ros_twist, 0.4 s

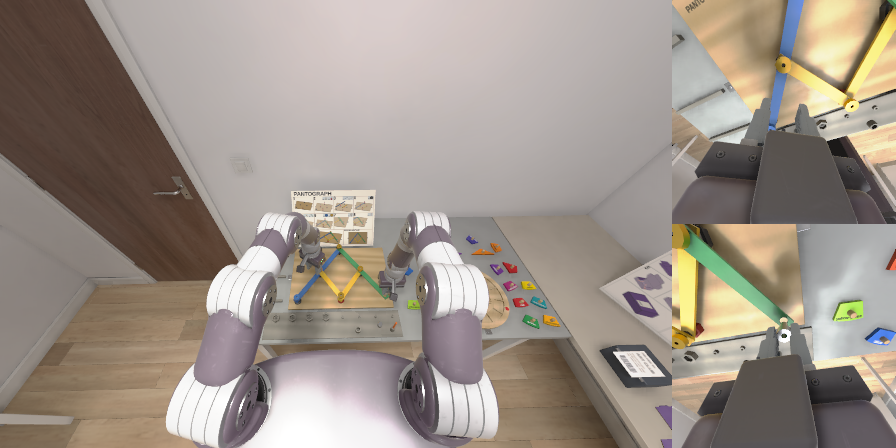R 441 -221 88, 0 0 -100, 1 -100 0, 20. L 526 83 129, 1 0 -100, -57 -82 0, 37. Base. Camera 24 -3 963, 67 -1 -74, -2 -100 0

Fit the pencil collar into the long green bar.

right_twist: {linear: {x: 0.001, y: 0.000, z: -0.008}, angular: {x: 0.00, y: 0.00, z: 0.00}}
right_gripper: {position: 0.000}
left_twist: {linear: {x: -0.001, y: 0.001, z: 0.000}, angular: {x: 0.00, y: 0.00, z: 0.00}}
left_gripper: {position: 0.037}
cmd_vel: {linear: {x: 0.000, y: 0.000}, angular: {z: 0.000}}
